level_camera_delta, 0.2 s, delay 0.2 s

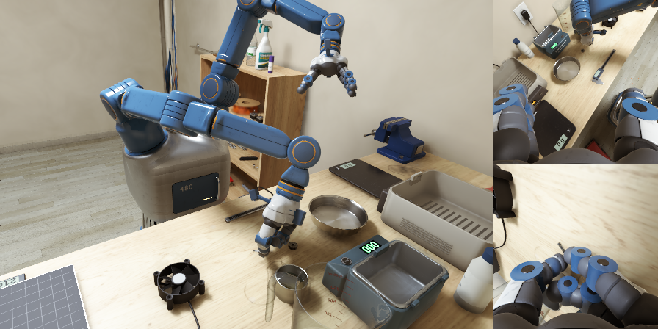R 80 463 516, -28 88 -37, 54 47 70, 0, tips 0 -22 116, 15 -5 112, -16 -19 88. L 243 192 884, -13 67 -73, -95 14 29, 115, tips 0 72 116, 15 -71 117, -15 -71 117. Camera 495, 3 46 89, 100 -6 0

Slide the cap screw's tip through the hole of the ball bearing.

R500494499t500502499i499497498m500500500 L500500500
